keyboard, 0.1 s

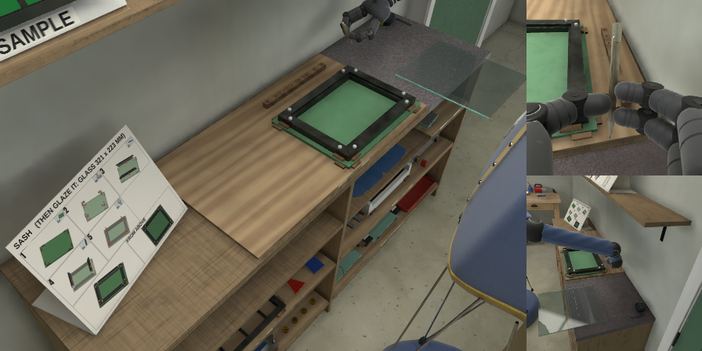R 301 982 1613, -73 49 -47, -55 -3 83, 2, tips 0 -15 159, 15 10 160, -15 10 160. Base. Camera 1124, 0 73 69, 100 0 0

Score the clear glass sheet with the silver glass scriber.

> a14 f2 s7 k2 j4 x2
